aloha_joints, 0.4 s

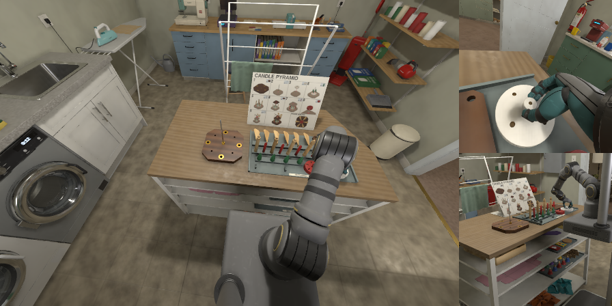R joints 18 57 -10 77 137 -57 -23, 464 -340 33, 24 -35 -91, -82 -57 0, 24, tips 12 17 104, 20 51 106, 6 56 105. Torso joints 586. Base. Camera 11 167 708, 58 6 -81, 11 -99 0
[0.318, 0.987, -0.178, 1.346, 2.389, -0.999, -0.398, 0.30, 0.012, 0.017, 0.104, 0.020, 0.051, 0.106, 0.006, 0.056, 0.105, 0.586, 0.000, 0.000, 0.000]

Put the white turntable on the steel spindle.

[0.319, 0.990, -0.176, 1.344, 2.391, -0.996, -0.397, 0.25, 0.013, 0.017, 0.104, 0.020, 0.050, 0.106, 0.005, 0.049, 0.105, 0.586, 0.000, 0.000, 0.000]
